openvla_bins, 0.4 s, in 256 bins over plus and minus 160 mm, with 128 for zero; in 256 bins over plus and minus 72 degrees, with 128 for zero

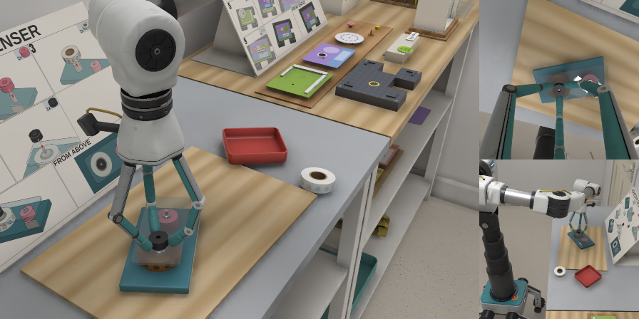R -113 108 788, -2 83 56, 69 -40 61, 26, tips 0 -19 198, 18 9 199, -16 11 198. Camera 592, 2 -83 -56

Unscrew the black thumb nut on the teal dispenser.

128 128 128 126 197 175 37 128 128 128 128 128 128 128 128 128
